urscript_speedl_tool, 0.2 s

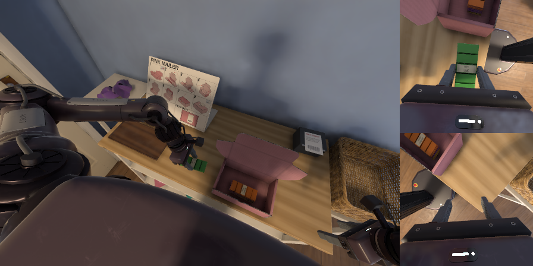R 392 527 16, -9 97 23, 94 1 33, 65. L -33 582 256, 32 94 -11, -31 0 -95, 47. Base. Camera 701, 0 82 57, 100 0 0

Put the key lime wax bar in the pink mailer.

speedl(in_tool([-0.001, 0.002, 0.001, 0.00, 0.00, 0.00]), a=5) # right
rq_move(103) # right
speedl(in_tool([0.273, 0.034, 0.089, -0.16, -0.01, 0.43]), a=5) # left
rq_move(164) # left
set_base([0.000, 0.000, 0.00])
